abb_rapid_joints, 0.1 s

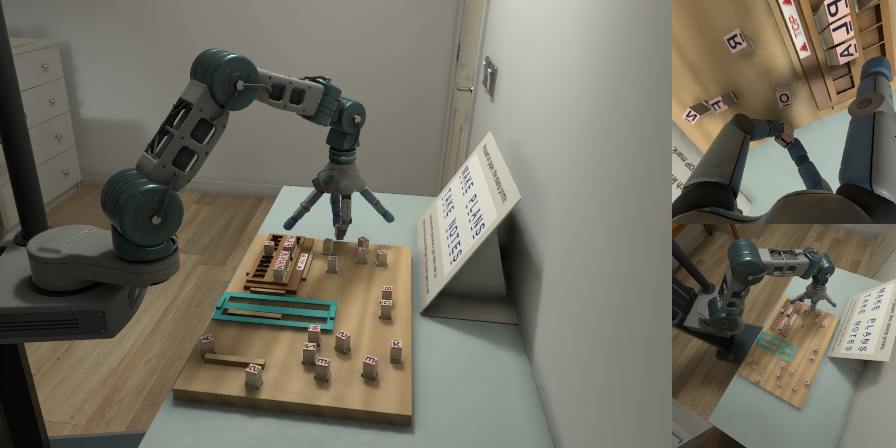R joints 20 -50 32 85 0 63 -66, 598 168 74, 0 0 -100, -10 99 0, 17, tips 0 -17 157, 120 0 142, 0 18 157, -120 0 142. Torso joints 540. Base. Camera 427 -978 635, 13 89 -43, 99 -12 3
MoveAbsJ [19.9,-50.3,32.5,84.7,0.0,62.8,-65.6], vmax, fine, tool0;
g_MoveTo 16.6;
Set_thumb [0.0,-17.4,157.4];
Set_index [119.6,0.0,142.2];
Set_middle [0.0,18.2,157.0];
Set_ring [-120.1,0.0,141.7];
Set_torso [540.0];
Set_base [0.0,0.0,0.0];

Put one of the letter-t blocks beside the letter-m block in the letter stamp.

MoveAbsJ [19.9,-50.0,28.3,85.3,0.0,66.3,-61.6], vmax, fine, tool0;
g_MoveTo 13.6;
Set_thumb [0.0,-16.4,156.7];
Set_index [120.0,0.0,140.8];
Set_middle [0.0,16.3,156.3];
Set_ring [-119.5,0.0,141.4];
